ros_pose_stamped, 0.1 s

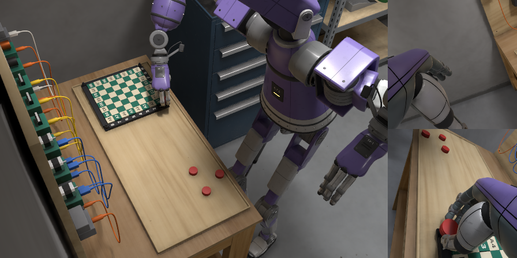R 240 -344 46, 0 6 -100, 64 77 5, 22, tips 15 29 124, 23 66 125, 6 64 125, -10 42 56. L 301 385 433, 0 0 -100, -100 0 0, 96, tips 15 12 123, 21 -106 124, 4 -106 125, -13 -107 122. Base. Camera 914 570 1260, -42 -47 -77, -76 65 2
right_pose: {position: {x: 0.2403, y: -0.3445, z: 0.0463}, orientation: {x: -0.338, y: -0.941, z: -0.030, w: 0.013}}
right_gripper: {position: 0.0216}
right_thumb: {thumb_x: 0.0149, thumb_y: 0.0286, thumb_z: 0.1238}
right_index: {index_x: 0.0234, index_y: 0.0660, index_z: 0.1251}
right_middle: {middle_x: 0.0056, middle_y: 0.0643, middle_z: 0.1251}
right_ring: {ring_x: -0.0100, ring_y: 0.0421, ring_z: 0.0563}
left_pose: {position: {x: 0.3014, y: 0.3847, z: 0.4334}, orientation: {x: 0.707, y: -0.707, z: 0.000, w: 0.001}}
left_gripper: {position: 0.0960}
left_thumb: {thumb_x: 0.0150, thumb_y: 0.0120, thumb_z: 0.1231}
left_index: {index_x: 0.0211, index_y: -0.1057, index_z: 0.1242}
left_middle: {middle_x: 0.0040, middle_y: -0.1062, middle_z: 0.1253}
left_ring: {ring_x: -0.0125, ring_y: -0.1069, ring_z: 0.1215}
base: {forward: 0.0000, left: 0.0000, turn_left: 0.000}

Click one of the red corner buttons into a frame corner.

right_pose: {position: {x: 0.2403, y: -0.3445, z: 0.0444}, orientation: {x: -0.338, y: -0.941, z: -0.029, w: 0.013}}
right_gripper: {position: 0.0071}
right_thumb: {thumb_x: 0.0160, thumb_y: 0.0415, thumb_z: 0.1204}
right_index: {index_x: 0.0225, index_y: 0.0595, index_z: 0.1235}
right_middle: {middle_x: 0.0055, middle_y: 0.0576, middle_z: 0.1233}
right_ring: {ring_x: -0.0099, ring_y: 0.0413, ring_z: 0.0567}
left_pose: {position: {x: 0.3017, y: 0.3847, z: 0.4334}, orientation: {x: 0.707, y: -0.707, z: 0.000, w: 0.001}}
